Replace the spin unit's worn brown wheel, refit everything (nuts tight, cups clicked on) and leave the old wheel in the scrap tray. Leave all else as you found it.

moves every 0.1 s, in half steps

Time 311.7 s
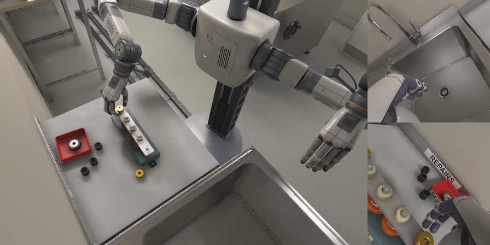C554 R448684399500600500442500418039t515520624i523574625m506574625r490540566l479538559e430624496 L599640333500600500568500573096t515512623i521394624m504394625r487393622l472396602e665653375

R500500500
hold
hold
R498498499t500505500i500496500m500495500
hold
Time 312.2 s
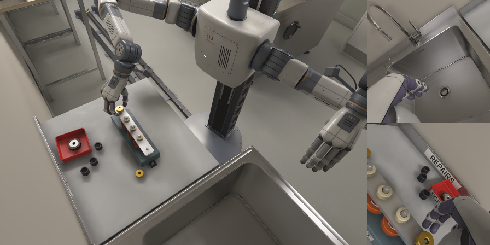C554 R448684399500600500442500418037t515521624i523573625m506573625r490540566l479538559e430624496 L599640333500600500568500573096t515512623i521394624m504394625r487393622l472396602e665653375

Rt500505500i500496500
R500502500t500504500i500496500m500495500
Rt500499500i500496500
Rt500499500i500496500m500495500
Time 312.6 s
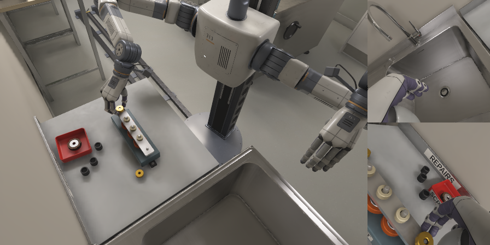C554 R448684399500600500442500418028t515525625i523568625m506567625r490540566l479538559e430624496 L599640333500600500568500573096t515512623i521394624m504394625r487393622l472396602e665653375

R500500500i500496500m500495500
R500500500500504500500i500496500m500495500
R500500500500524500500i500496500m500501500e506486477
R502500501502544501500t500508498i500498499m500497498
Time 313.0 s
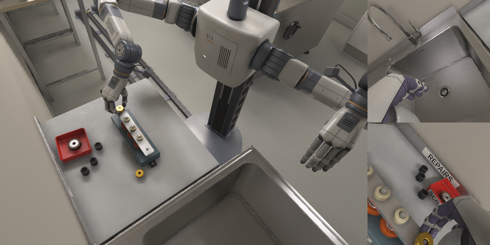C554 R448684399500600500437500422025t515523625i524563625m506564626r490540566l479538559e430623494 L599640333500600500568500573096t515512623i521394624m504394625r487393622l472396602e665653375

R502500501502556501500t502521494i499492497m500491496r500500498l500501498
R500500500500558500500t502526492i498489496m499487495r500500497
R500500500500558500500l501500497
R500500500500558500500m499487495r500500497l501500498
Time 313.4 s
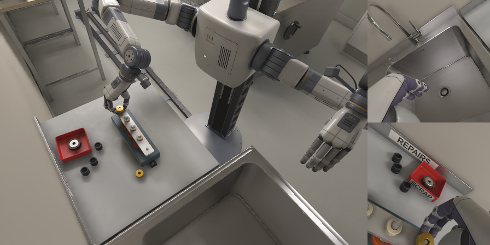C554 R448684399500600500411500454021t515528624i524562625m506564625r490540563l479539557e432620483 L599640333500600500568500573096t515512623i521394624m504394625r487393622l472396602e665653375

R500500500500558500500r500500497l501500498
R500500500500558500500l500500498
R500500500500556500500r500500497l500500498
R502500501500556500500t504525492i498489497m500486494l500500498e520492450
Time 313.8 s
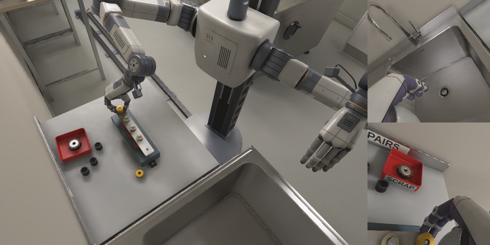C554 R448684398500600499400500494021t514527624i524562625m506564625r490540560l479539554e436619473 L599640333500600500568500573096t515512623i521394624m504394625r487393622l472396602e665653375

R502500501501558498500t505528490i498488496m499484493r500500497l500501498e526476452
R502500501501558498500t506531488i498486495m499482492e533464452
R502500501500558500500t507533487i497485494m499481491r499501498l500501499e535468454
R502500501502556501500l500501499e533474460
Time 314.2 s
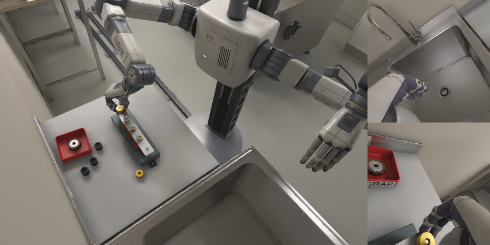C554 R448684398500600500406500535019t511529624i525561625m506564625r490540558l479540552e442614463 L599640333500600500568500573096t515512623i521394624m504394625r487393622l472396602e665653375

R502500501500542500500t510531487e524482470
R502498501500528500500r500501499l500501499e517486483
R503498503501522498500t513532487
R502500501500492500500
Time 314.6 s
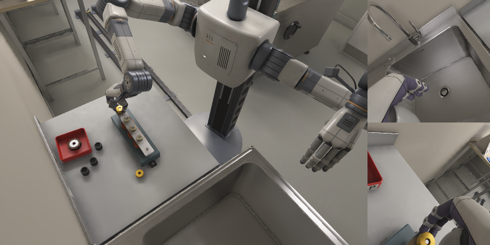C554 R448684398499600500417499556019t509529623i525561625m507565625r490542557l478541551e446611458 L599640333500600500568500573096t515512623i521394624m504394625r487393622l472396602e665653374

Rm498480490r500502499
hold
Rt513532487
Rm502482492
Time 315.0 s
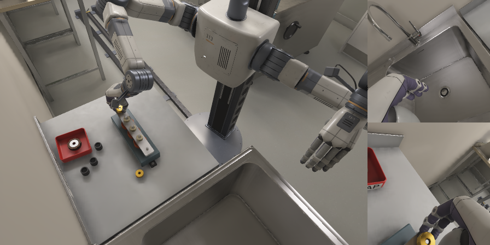C554 R448684398499600500413499550018t511529624i524562625m503563625r490543556l478542551e445611460 L599640333500600500568500573096t515512623i521394624m504394625r487393622l472396602e665653374

Rt508518494i498491497m502490496
Rt500502500i500499500m500499500
R500502500t499498500i500502500m498501500
Rt500496500i499504500m499504500
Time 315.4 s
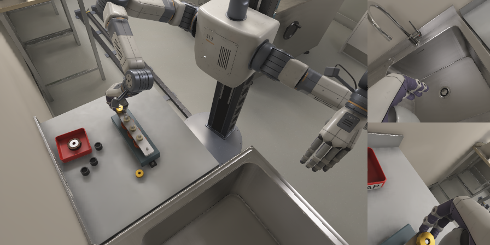C554 R448684398499600500413499550022t510527624i525563625m504565625r490543556l478542551e445611460 L599640333500600500568500573096t515512623i521394624m504394625r487393622l472396602e665653374

R500496500t502492500i500509500m499509500r500499502l500499501
R500484500t503490500i500512500m501512500r500498504l500499504
R503470493500496500500t503493500i499510500m502507500r500496505l500499503
R510458475500488500500t502498500i499504500r500499506l501499505
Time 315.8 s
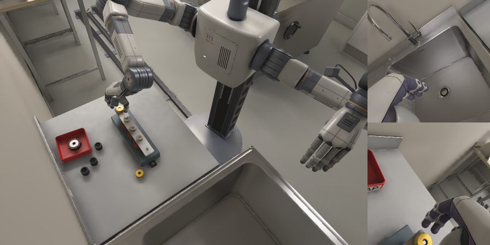C554 R448681398499600500413500549042t513518624i525575625m504576625r490541560l478540554e446609460 L599640333500600500568500573096t515512623i521394624m504394625r487393622l472396602e665653374

R517458457500478500500m502500500l500500503
R522470441500468500500t501501501r500501503l500500503
R526486433500464500500r500500502
R527496429500462500500r500500502l500500502
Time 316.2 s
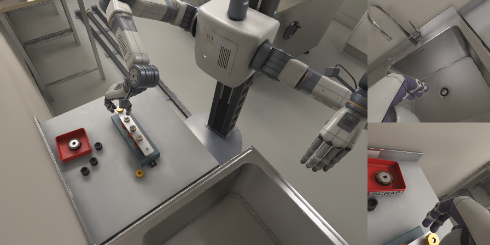C554 R452675387500600500405500531042t514518624i524575625m506575625r490541564l478540557e450607455 L599640333500600500568500573096t515512623i521394624m504394625r487393622l472396602e665653374

R525502430500462500500
R527504432500462500500r500499501
R527506432498462499500l501499501
R527504432498462499500
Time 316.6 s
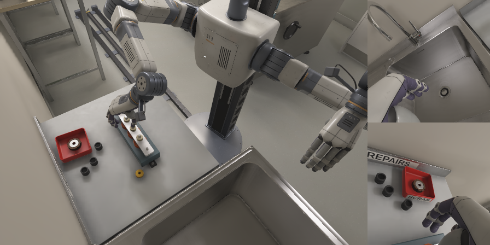C554 R458676372500600500400500503042t515519625i524575625m506575625r490540566l478540559e455609447 L599640333500600500568500573096t515512623i521394624m504394625r487393622l472396602e665653374

R527506432499462502500
R527506432499462502500
R525506430498462499500
R525506430498462499500
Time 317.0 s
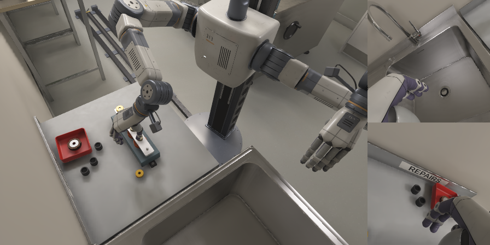C554 R464677358500600500403500476042t515519625i524575625m506575625r490540566l479539560e459613441 L599640333500600500568500573096t515512623i521394624m504394625r487393622l472396602e665653374

R527514432500464500500
R527526432500464500500
R523546436498466499500e510556469
R519570448497472500500e496588473
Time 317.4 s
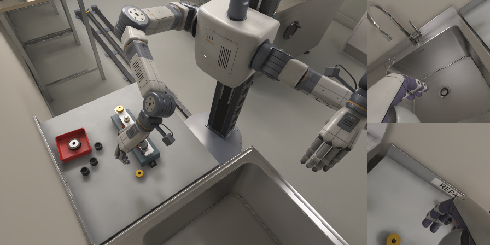C554 R469682344500600501413501451042t515519625i524575625m506575625r490540566l479539560e464620434 L599640333500600500568500573096t515512623i521394624m504394625r487393622l472396602e665653374

R513580464497480500500e491596480
R505568484e490578490
R501542496500498500500e494548498
R500520500500500500500e496524502
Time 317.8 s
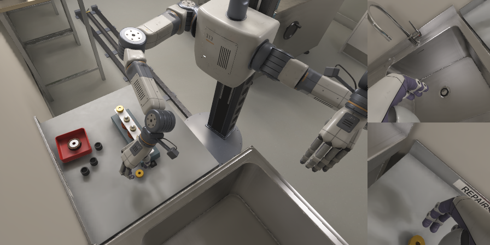C554 R471696339500600501417500444042t515519625i524575625m506575625r490540566l479539560e462636431 L599640333500600500568500573096t515512623i521394624m504394625r487393622l472396602e665653375

hold
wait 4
R499500502
hold
hold
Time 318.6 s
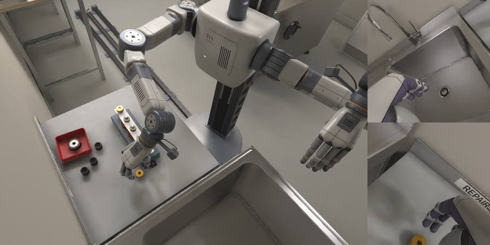C554 R471696339500600500417500444042t515519625i524575625m506575625r490540566l479539560e462637431 L599640333500600500568500573096t515512623i521394624m504394625r487393622l472396602e665653374

hold
R502510501t500506500i500496500m500495500
R503518500e498524499
R503524500t500506500i500496500m500495500e498528499
R500522500t500505500i500496500m500495500e498528499
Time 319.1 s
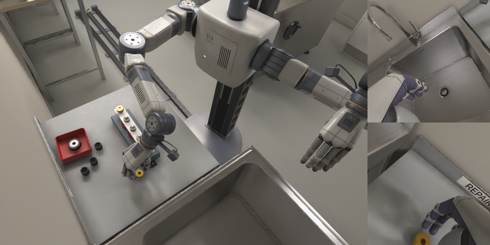C554 R471699339500600500417500444032t515524625i524571625m506571625r490540566l479539560e462640431 L599640333500600500568500573096t515512623i521394624m504394625r487393622l472396602e665653375

R500514500t500505500i500496500m500495500e497516503
Rt500505500i500496500m500495500
Rt500501500i500496500m500495500
Ri500496500m500500499
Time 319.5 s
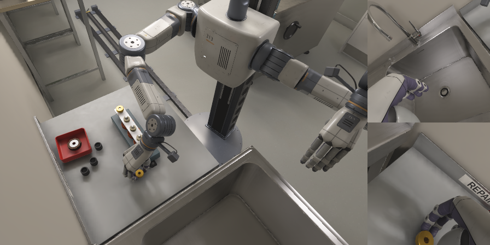C554 R471701339500600500417500444025t515527625i524567625m506566626r490540566l479539560e462642431 L599640333500600500568500573096t515512623i521394624m504394625r487393622l472396602e665653374

Ri500495500m500500499
R500498500t501506499i500499500m500497499
R500490500t501514496i499497498m500493498r500501498l500500498
R500478500t501515496i499496498m500493498r500500497e496500505
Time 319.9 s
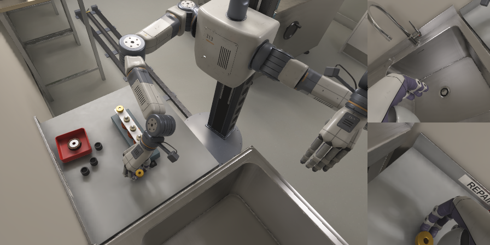C554 R471700339500600500417500444023t515528625i524566625m506566625r490540565l479539559e462642431 L599640333500600500568500573096t515512623i521394624m504394625r487393622l472396602e665653374

R500456500t501515496i499494499m500492498r500500497l501500497e495498506
R500438503500498500500t501515496i499493499m500491497r500500497e496484502
R504424511500494500500t501517495i499492498m499490496r500500497l501501498
R509422520500488500500t501519494i499492497m499489496r500500497l500500498
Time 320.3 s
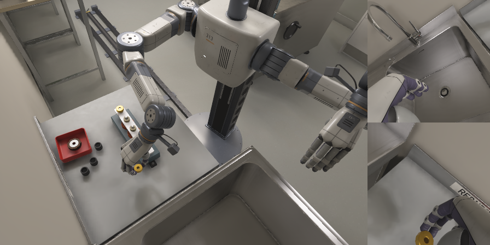C554 R472688340500600500418500442022t515529625i524565625m506565626r490540562l479539556e460639432 L599640333500600500568500573096t515512623i521394624m504394625r487393622l472396602e665652375

R515440535500478500500t502521493i498491497r500500497l500500498
R519460549500472500500m500489496l500500498
R522480556500468500500r500501497l500501498
R520490555500468500500t501520494l500501498
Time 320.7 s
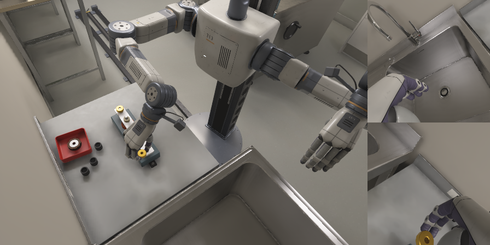C554 R475679349500600500430500428021t515529624i523565625m506565625r491540559l479540553e452633440 L599640333500600500568500573096t515512623i521394624m504394625r487393622l472396602e665652375

R517502542501474498500
R513510528501482498500r499501499l500501499
R509510515501490498500
hold
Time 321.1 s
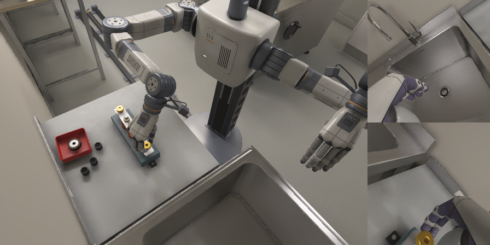C554 R478680356500600500442500419021t515529624i523565625m506565625r490541557l478541552e446634446 L599640333500600500568500573096t515512623i521394624m504394625r487393622l472396602e665652375

Rr500502499l500501499
hold
hold
R498500499
R498504499
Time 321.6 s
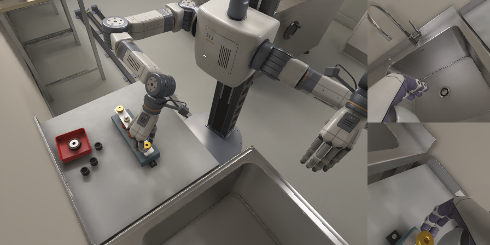C554 R478680356500600500442500419021t515529624i523565625m506565625r490543556l478542551e446634446 L599640333500600500568500573096t515512623i521394624m504394625r487393622l472396602e665652375

R500508500
R500510500
R500510500
R500510500
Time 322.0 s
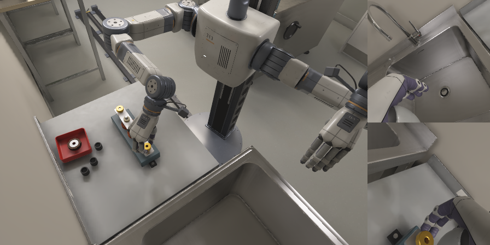C554 R478682356500600500442501419021t515529624i523565625m506565625r490543556l478542551e446635446 L599640333500600500568500573096t515512623i521394624m504394625r487393622l472396602e665652375

R500508500
Rt500520494i499491498m500488495
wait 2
R500502500t500510497i500496499m499494498
Rt500501500i500501500m499500500
Rt500498500i500503500m500502500
R498502499t500496500i499504500m500504500
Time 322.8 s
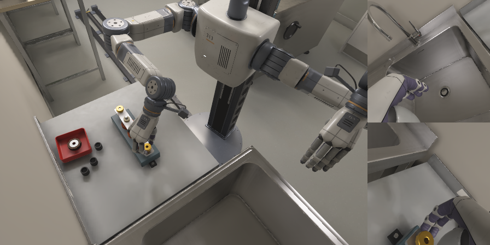C554 R478683356500600500442500419024t515527625i524566625m506566625r490543556l478542551e446636446 L599640333500600500568500573096t515512623i521394624m504394625r487393622l472396602e665652375

R493502492t500491500i500509500m500508500r500499502l500499501
R491502482t500492499i500506500r500497503l501498505
R501500467r500499505l500498503
R509500454r500499503l501498505
